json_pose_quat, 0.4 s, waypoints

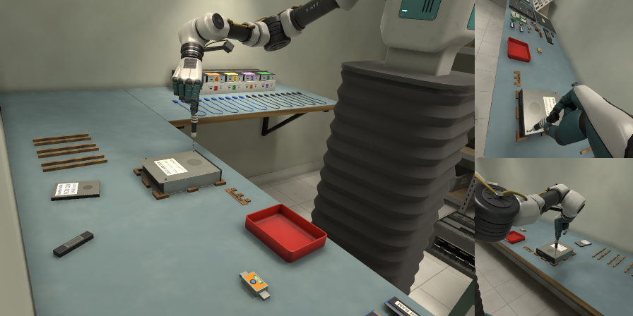R 418 -396 966, 2 8 -100, 69 72 7, 3, tips 18 34 124, 15 62 125, 7 44 66, -9 41 58, -20 39 54. Base. Camera 978 338 1226, -66 -64 -40, -72 68 9
{"arm": {"position": [0.418, -0.396, 0.966], "rotation": [0.003, -0.370, -0.928, -0.040], "gripper": 0.003, "thumb": [0.018, 0.034, 0.124], "index": [0.015, 0.062, 0.125], "middle": [0.007, 0.044, 0.066], "ring": [-0.009, 0.041, 0.058], "little": [-0.020, 0.039, 0.054]}, "base": [0.000, 0.000, 0.000]}

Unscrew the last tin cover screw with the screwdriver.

{"arm": {"position": [0.416, -0.394, 0.967], "rotation": [-0.009, -0.613, -0.789, -0.040], "gripper": 0.000, "thumb": [0.018, 0.045, 0.121], "index": [0.017, 0.050, 0.122], "ring": [-0.010, 0.041, 0.058]}}
